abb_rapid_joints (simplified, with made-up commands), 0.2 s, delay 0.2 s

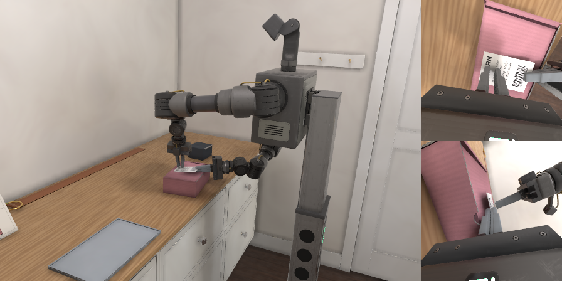R joints 16 21 -89 103 59 -16 -73, 444 -12 93, 89 44 -10, 10 2 99, 0. L joints 82 7 -104 82 -62 -4 83, 529 9 105, 3 -20 -98, -99 -15 0, 12. Torso joints 874. Base. Camera -240 1421 708, 38 -88 -28, -91 -41 4
T_ROB_R: MoveAbsJ [16.1,21.1,-89.1,103.1,58.8,-16.4,-73.3], v10, fine, tool0;
T_ROB_R: g_MoveTo 0.3;
T_ROB_L: MoveAbsJ [82.4,7.3,-104.3,82.3,-62.0,-3.9,82.8], v10, fine, tool0;
T_ROB_L: g_MoveTo 11.5;
Set_torso [874.5];
Set_base [0.0,0.0,0.0];

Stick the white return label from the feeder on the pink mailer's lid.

T_ROB_R: MoveAbsJ [16.1,21.2,-89.1,103.2,58.8,-16.5,-73.3], v10, fine, tool0;
T_ROB_L: MoveAbsJ [80.8,6.6,-105.0,80.2,-60.8,-4.5,81.5], v50, fine, tool0;
